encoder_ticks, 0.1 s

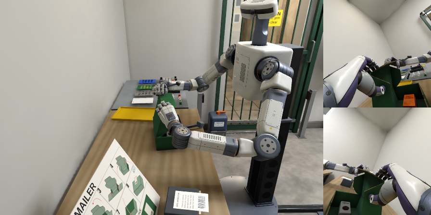R joints 30 33 -31 90 135 -51 -70, 546 -55 1052, 6 89 -46, 27 43 86, 60, tips 14 9 123, 21 84 125, 4 85 125, -13 85 122, -27 87 109. L joints 27 39 -22 85 140 -63 -72, 547 150 1051, 6 -88 -46, -27 43 -86, 57, tips 15 -12 124, 21 -83 126, 4 -84 125, -13 -78 122, -27 -81 109. Torso joints 743. Base. Camera 660 1113 1528, -8 -91 -42, -99 10 -3
2391,2425,1698,3076,3581,1470,1251,60,14,9,123,21,84,125,4,85,125,-13,85,122,-27,87,109,2358,2497,1792,3020,3641,1336,1229,57,15,-12,124,21,-83,126,4,-84,125,-13,-78,122,-27,-81,109,743,0,0,2048

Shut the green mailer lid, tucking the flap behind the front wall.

2391,2424,1697,3075,3581,1470,1252,60,15,9,124,21,84,125,4,84,125,-13,85,122,-27,87,109,2359,2496,1792,3019,3640,1336,1229,41,15,-16,124,21,-80,126,4,-81,125,-13,-78,122,-27,-79,109,742,0,0,2048
